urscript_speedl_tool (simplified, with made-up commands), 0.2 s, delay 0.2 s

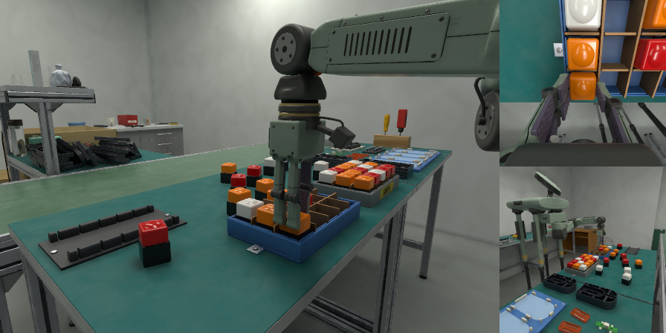R 76 168 442, 0 100 0, 65 0 76, 39. Base. Camera 241, 0 21 98, 100 0 0

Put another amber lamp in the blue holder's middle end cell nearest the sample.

speedl(in_tool([0.000, 0.000, 0.000, 0.00, 0.00, 0.00]), a=5)
rq_move(143)
set_base([0.000, 0.000, 0.00])
